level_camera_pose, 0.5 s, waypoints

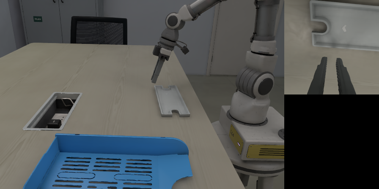R 58 341 954, -29 96 -2, 4 -1 -100, 19. Camera 401, 1 40 92, 100 -3 0
R515585488471596498504499400019

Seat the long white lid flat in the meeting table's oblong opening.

R531586492466594498505500400026
